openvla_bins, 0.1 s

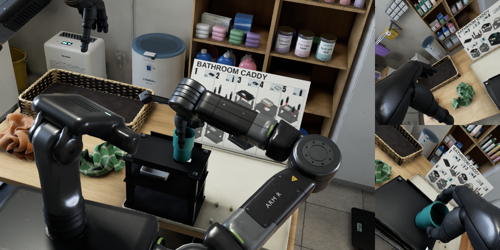R -11 32 1158, -6 80 59, 15 -58 80, 50, tips 15 15 124, 24 80 125, 6 81 125, -10 43 56, -22 42 51. L -232 -218 1064, -6 80 60, -23 57 -79, 96, tips 15 12 123, 21 -106 124, 4 -106 125, -13 -107 122, -28 -104 102. Base. Camera 996, 6 -80 -59

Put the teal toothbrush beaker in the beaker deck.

128 130 129 128 128 128 95 128 128 128 128 128 128 128 128 128 128 128 128 128 128 128 128 128 128 128 128 128 255 128 128 128 128 128 128 128 128 128 128 128 128 128 128 128 128 128 128
